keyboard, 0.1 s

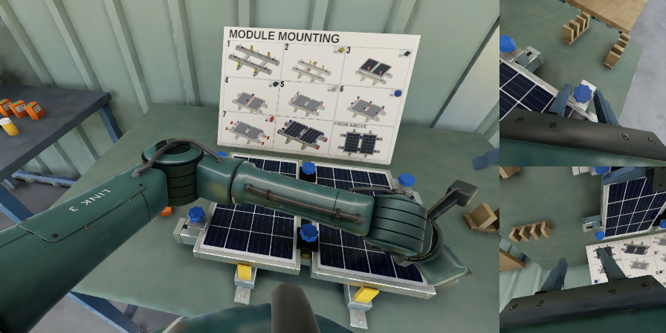R 408 247 270, 8 86 50, -99 1 13, 60. L 326 381 191, 73 66 16, 21 1 -98, 44. Base. Head 8 43. Camera 508, 0 68 73, 100 0 0

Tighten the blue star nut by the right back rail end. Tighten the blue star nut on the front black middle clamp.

-
